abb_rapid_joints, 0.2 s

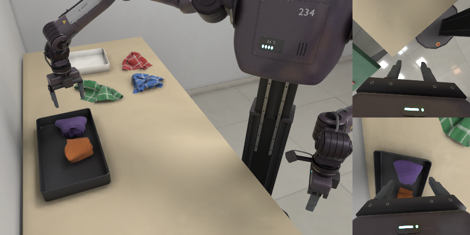R joints 34 100 -84 61 -48 29 3, 177 -753 143, 0 0 -100, -87 49 0, 95. L joints -26 21 -29 128 41 -96 84, 269 168 91, 0 1 -100, -100 0 0, 52. Torso joints 850. Base. Camera 942 28 803, -74 -31 -60, -39 92 0
T_ROB_R: MoveAbsJ [34.5,99.5,-84.0,60.7,-47.9,28.8,2.6], vmax, fine, tool0;
T_ROB_R: g_MoveTo 95.1;
T_ROB_L: MoveAbsJ [-26.4,21.3,-28.6,127.7,41.1,-96.2,83.9], vmax, fine, tool0;
T_ROB_L: g_MoveTo 52.5;
Set_torso [849.8];
Set_base [0.0,0.0,0.0];

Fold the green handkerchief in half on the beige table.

T_ROB_R: MoveAbsJ [36.3,101.5,-85.9,60.5,-48.7,30.2,-7.8], vmax, fine, tool0;
T_ROB_R: g_MoveTo 90.1;
T_ROB_L: MoveAbsJ [-26.3,21.4,-28.6,127.8,41.1,-96.3,84.0], vmax, fine, tool0;
